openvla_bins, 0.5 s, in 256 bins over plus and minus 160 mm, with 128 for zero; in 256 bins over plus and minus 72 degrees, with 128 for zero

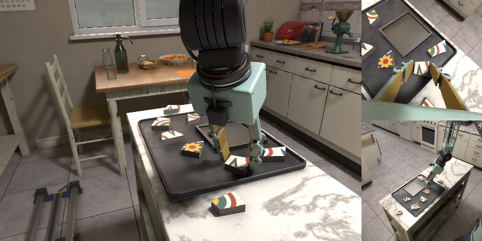R 136 81 602, 26 68 69, 84 19 -50, 62. Camera 365, -4 -91 -40

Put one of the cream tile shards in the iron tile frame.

128 129 129 128 129 128 63
